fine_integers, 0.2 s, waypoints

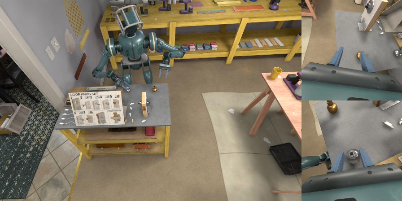R 429 -117 56, 26 63 -73, 92 -39 0, 44. L 460 240 154, 69 -34 -64, -43 -90 2, 50. Base. Camera 1595 15 1258, -62 5 -78, 15 99 -6
42918,-11687,5574,-21621,-14318,-8505,4440,46015,24005,15393,26114,-5772,12209,4998,0,0,0

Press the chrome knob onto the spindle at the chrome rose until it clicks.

42948,-11490,4974,-21713,-14267,-8507,4440,46027,23985,15319,26109,-5770,12212,4998,6,1,5
